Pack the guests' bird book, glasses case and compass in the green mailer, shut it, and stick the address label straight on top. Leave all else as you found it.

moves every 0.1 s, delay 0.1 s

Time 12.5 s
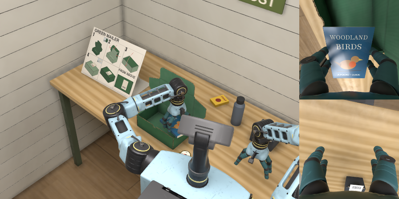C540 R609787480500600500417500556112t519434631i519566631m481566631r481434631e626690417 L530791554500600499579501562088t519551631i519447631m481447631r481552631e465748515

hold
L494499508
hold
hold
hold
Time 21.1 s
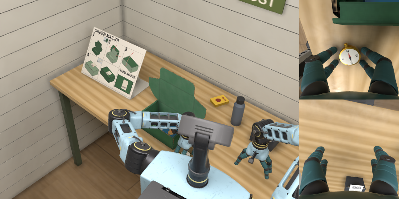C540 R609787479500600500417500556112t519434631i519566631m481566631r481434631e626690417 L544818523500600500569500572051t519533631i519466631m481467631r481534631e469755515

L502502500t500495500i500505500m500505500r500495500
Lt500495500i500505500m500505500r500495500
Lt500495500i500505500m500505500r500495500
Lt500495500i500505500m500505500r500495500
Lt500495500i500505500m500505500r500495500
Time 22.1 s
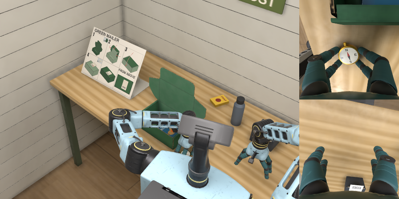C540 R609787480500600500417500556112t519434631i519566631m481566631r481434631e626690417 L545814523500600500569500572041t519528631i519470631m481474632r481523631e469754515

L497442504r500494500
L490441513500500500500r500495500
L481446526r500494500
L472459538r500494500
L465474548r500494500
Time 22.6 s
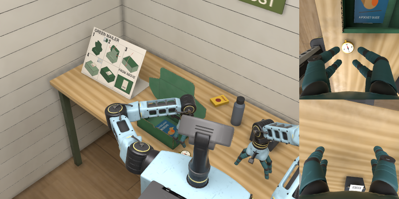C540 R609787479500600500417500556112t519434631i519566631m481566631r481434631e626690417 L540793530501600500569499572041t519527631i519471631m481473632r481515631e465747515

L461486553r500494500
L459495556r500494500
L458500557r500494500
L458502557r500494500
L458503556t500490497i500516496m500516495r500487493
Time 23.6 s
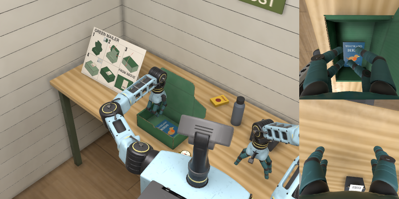C540 R609787480500600500417500556112t519434631i519566631m481566631r481434631e626690417 L509792576501600498569500572024t519520631i519480631m481482631r481504631e464745515

Lt500496500i500505500m500504500
L497499503t500496500i500504500m500504500
Lt500496500i500504500m500504500
Lt500496500i500504500m500504500
Lt500496501i500504501m500504501
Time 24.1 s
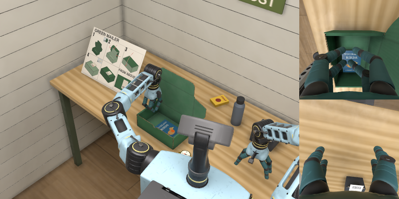C540 R609787479500600500417500556112t519434631i519566631m481566631r481434631e626690417 L506792579500600500569500572013t519514631i519485631m481487631r481504631e465745515

Lt500496500i500504500m500504500
Lt500495500i500505500m500504500
L501499496t500503500i500497500m500496500r500510500
L512496482t500517500i500484500m500483500r500522500
L524493465t500526500i500474500m500474500r500530499e489498495
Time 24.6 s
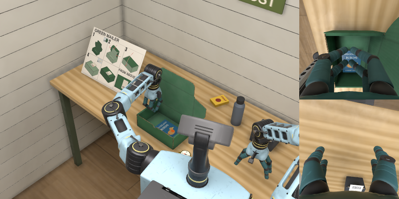C540 R609787480500600500417500556112t519434631i519566631m481566631r481434631e626690417 L507792579500600500569500572013t519515631i519486631m481486631r481512632e464745515

L535490450e487497494
L539489443e488496494
L541492440
L541496440
L542500440499500500500r500501500
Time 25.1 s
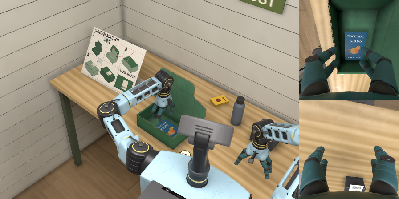C540 R609787479500600500417500556112t519434631i519566631m481566631r481434631e626690417 L521789558500600501569499572055t519535631i519464631m481464631r481536631e459744513

L542505440
L541510440
L541514440
L540516441
L539517443
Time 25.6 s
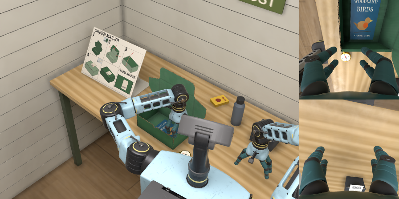C540 R609787479500600500417500556112t519434631i519566631m481566631r481434631e626690417 L537793534500600501569499572056t519536631i519464631m481464631r481536631e464746514

L529513457
L517508474
L507503489
hold
hold
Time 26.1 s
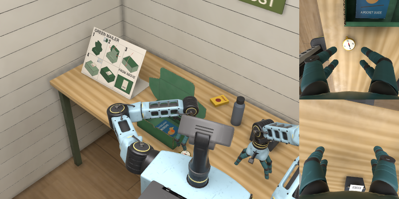C540 R609787479500600500417500556112t519434631i519566631m481566631r481434631e626690417 L544796524500600501569500572056t519536631i519464631m481464631r481536631e469749516

L500499499500499500500
hold
hold
hold
L500521499
L500541499
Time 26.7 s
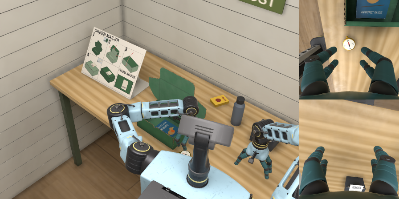C540 R609787479500600500417500556112t519434631i519566631m481566631r481434631e626690417 L544796524500600500569500573056t519536631i519464631m481464631r481536631e469749516

L499553499
L499552499
L499542499
L500531498e501507499
L500518498
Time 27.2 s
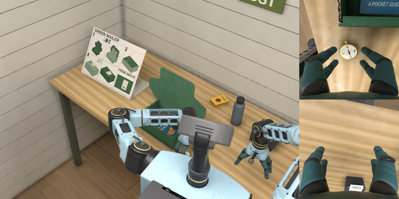C540 R609787480500600500417500556112t519434631i519566631m481566631r481434631e626690417 L544815524499600500569500573056t519536631i519464631m481464631r481536631e469755515

hold
hold
hold
hold
Lt500495500i500505500m500505500r500495500
L500500500500501500500
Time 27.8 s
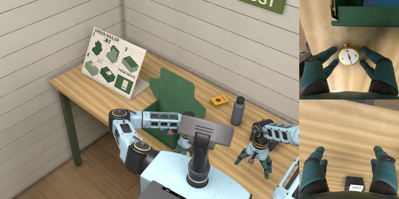C540 R609787479500600500417500556112t519434631i519566631m481566631r481434631e626690417 L544818524500600500569500573056t519536631i519464631m481464631r481536631e469755515

Lt500495500i500505500m500505500
Lt500495500i500505500m500505500r500495500
Lt500495500i500505500m500505500r500495500
Lt500495500i500505500m500505500
Lt500495500i500505500m500505500r500495500
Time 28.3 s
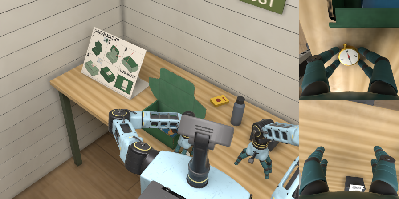C540 R609787479500600500417500556112t519434631i519566631m481566631r481434631e626690417 L544818524500600500569500572041t519528631i519471631m481471631r481529631e469755515

Lt500499500i500505500m500505500r500495500
Li500500499m500506500
Lt500499499i500502499m500502499r500499500
L500500499t500488497i500516496m500515496r500486496
L500498499t500479493i500530489m500528489r500472489
L500488499m500528489
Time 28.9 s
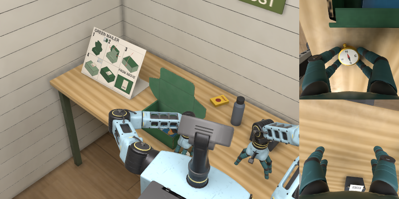C540 R609787479500600500417500556112t519434631i519566631m481566631r481434631e626690417 L544818524500600500569500572037t519526631i519473631m481474631r481525631e469755515

L500477499t500482494r500475490
L500478498
L500485498
Lt499480493i500532487m500530488r500472488
Lt499478491i500535484m500533485r500469485
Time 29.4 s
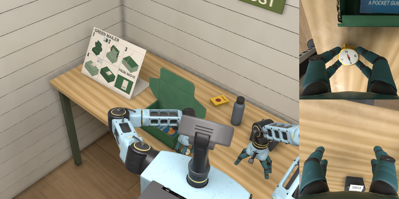C540 R609787479500600500417500556112t519434631i519566631m481566631r481434631e626690417 L544812524500600500569500572033t519524630i519474631m481475631r481523630e468753515

Lt499476490i500538482m500536483r500466483
hold
L500487499m500536482r500466483
L499466500
L495447506
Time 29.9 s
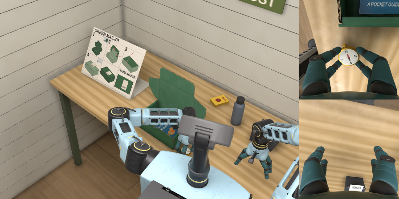C540 R609787480500600500417500556112t519434631i519566631m481566631r481434631e626690417 L544809524500600500569500572032t519523630i519475631m481476631r481523630e468752515

L487440516
L478447530
L468461543
L462477553
L458489558
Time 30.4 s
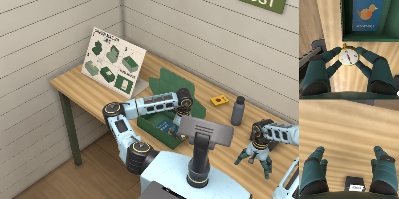C540 R609787479500600500417500556112t519434631i519566631m481566631r481434631e626690417 L537791534500600500569500572032t519523630i519475631m481476631r481523630e465746515

L457497559
L456500560
L455502560
L456503560
L456503560
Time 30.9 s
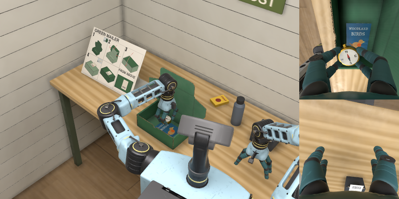C540 R609787480500600500417500556112t519434631i519566631m481566631r481434631e626690417 L520790559500600499569501572032t519523630i519475631m481476631r481523630e460745513

L456503560
L463502549
L476501531
hold
hold
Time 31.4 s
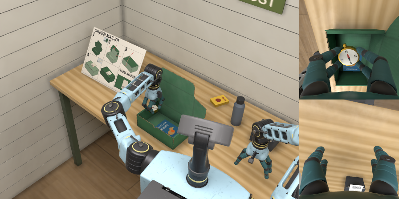C540 R609787480500600500417500556112t519434631i519566631m481566631r481434631e626690417 L506791579500600499569500572032t519523630i519475631m481476631r481523630e465745515

hold
hold
L505511504
L509524508501499500500
L510538508e515510505
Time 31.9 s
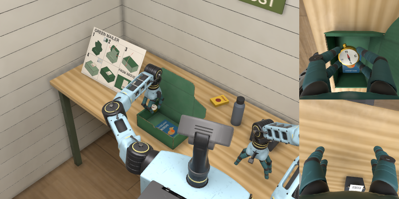C540 R609787479500600500417500556112t519434631i519566631m481566631r481434631e626690417 L507794581500600500569500572032t519523630i519475631m481476631r481523630e466745516

L507546505e511512503
L503550501e507513501
L501549499
L499541498i501538481m501536482r501466483
L500530498t499477491i501538481m501536482r501466483
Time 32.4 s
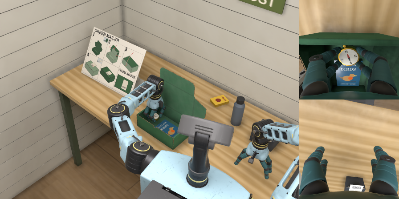C540 R609787480500600500417500556112t519434631i519566631m481566631r481434631e626690417 L508813582500600500569500573032t519523630i519475631m481476631r481523630e469751516

L500517498i501538481m501536482r501466483
Li501537482m501536483r501466483
Li501538481m501536482r501466483
Li501538481m501536482r501466483
L500499499i501538481m501536482r501466483
Li501538481m501536482r501466482
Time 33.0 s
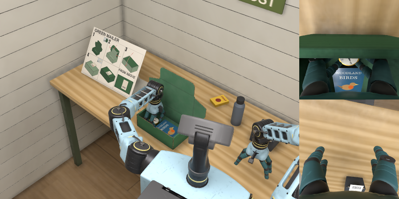C540 R609787479500600500417500556112t519434631i519566631m481566631r481434631e626690417 L508818582500600501569500573032t519523630i519475631m481476631r481523630e470752516

Li501538481m501536482r501466482
R502500501500493500500t500512500i500488500m500488500r500512500e509508501 Lt499488496i501521493m501519493r501481493
R505500506500480500500e522520502 Lt500501500i500501500m500501500r500500501
R507500510500468500500t500511500i500489500m500489500r500511500e533532503 Lt500502500i500498500m500498500r500502500
R510500512500461500500t500510499i500490499m500490499r500510499e537540503 Lt500503500i500496500m500496500r500504500
R511500513501458500500t500504500i500497500m500497500r500503500e531539504 L501496498t500507500i500492500m500492500r500508500
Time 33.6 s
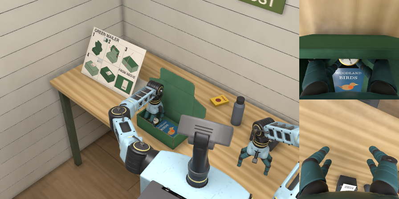C540 R611787482500600499405500531089t519448631i519553631m481553632r481447631e634698417 L508818582500600501569500573039t520526630i519472631m481473631r481526631e470752516

R511499513501457500500t500507501i500489501m500489501r500511501 L500490498t499509500i500492500m500491500r500510500
R510499513501457500500t500504500i500496500m500496500r500504500 L500479498t499507501i500495500r500507500
R509499513501457500500 L500466499t499503501i500498500m500497500
R509500513500458500500i500498500m500498500r500502500 L500453499
R510500513500457500500t500513499i500480498m500480498r500520498 L500442499i500501500
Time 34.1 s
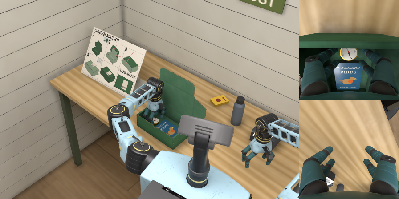C540 R615786488500600500404500472075t519455631i519546632m481546632r481454632e640708419 L508809582500600501569499573053t519535631i519465631m481466631r481534631e468749516

R510500513500457500500t500501500i500500499m500500499r500500499 L499438493
R509500513501457500500t500498500i500503499m500503499r500497499 L497440484
R509500512501457500500i500509500m500509500r500491500 L493451469499500500500
R509499512501457500500 L490469454
R509499513501457500500 L489485452
